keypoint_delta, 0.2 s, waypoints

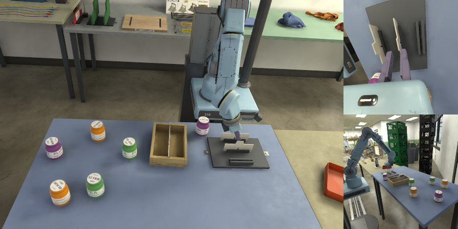R 310 702 763, 44 90 2, 4 0 -100, 16. Camera 803, 5 63 78, 100 -7 0

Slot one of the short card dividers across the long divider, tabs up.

R500504500500500500500500500
